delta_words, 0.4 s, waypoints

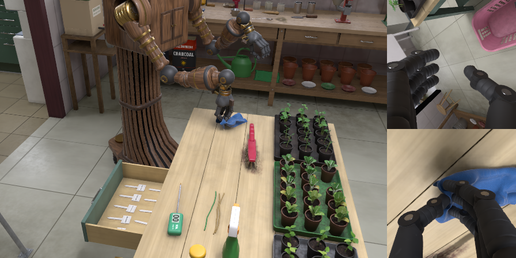R 171 929 1589, -1 99 10, 74 -6 67, 0, tips 0 -11 144, 23 -2 145, 0 7 148, -23 1 145. L 404 734 1950, 49 80 -36, -51 59 63, 37, tips 0 28 145, 23 -26 146, 0 -26 146, -23 -26 147. Camera 1767, 1 53 85, 100 -2 0

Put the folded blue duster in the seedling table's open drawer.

R left 77 up 100 near 67 tipnear 8 ccw 9 tipright 20 close 1t500506497i500499500m500490496r500499500 L right 0 open 1t500500500i500500500m500500500r500500499
